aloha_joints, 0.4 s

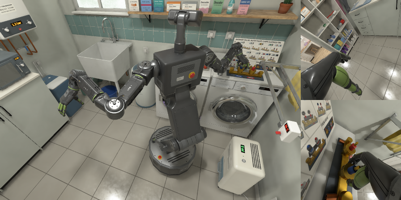R joints 10 48 60 64 -26 -105 76, 110 -783 924, 0 0 -100, -89 -45 0, 44, tips 6 19 123, 26 77 126, 6 78 125, -10 41 57, -22 41 51. L joints 100 134 -82 111 52 -98 72, 75 697 1084, 0 -1 -100, 24 -97 1, 96, tips 15 12 123, 21 -106 124, 4 -106 125, -13 -107 122, -28 -104 102. Torso joints 472. Base. Camera -689 468 1700, 68 -25 -68, -39 -92 -5
[1.746, 2.332, -1.432, 1.929, 0.915, -1.705, 1.261, 1.00, 0.015, 0.012, 0.123, 0.021, -0.106, 0.124, 0.004, -0.106, 0.125, -0.013, -0.107, 0.122, -0.028, -0.104, 0.102, 0.178, 0.836, 1.045, 1.109, -0.446, -1.840, 1.324, 0.46, 0.006, 0.019, 0.123, 0.026, 0.077, 0.126, 0.006, 0.078, 0.125, -0.010, 0.041, 0.057, -0.022, 0.041, 0.051, 0.472, 0.000, 0.000, 0.000]

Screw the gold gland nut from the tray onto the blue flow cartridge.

[1.746, 2.332, -1.432, 1.930, 0.915, -1.706, 1.261, 1.00, 0.015, 0.012, 0.123, 0.021, -0.106, 0.124, 0.004, -0.106, 0.125, -0.013, -0.107, 0.122, -0.028, -0.104, 0.102, 0.150, 0.821, 1.059, 1.149, -0.424, -1.824, 1.271, 0.32, 0.019, 0.035, 0.121, 0.022, 0.068, 0.124, 0.006, 0.069, 0.123, -0.010, 0.043, 0.056, -0.021, 0.042, 0.051, 0.472, 0.000, 0.000, 0.000]
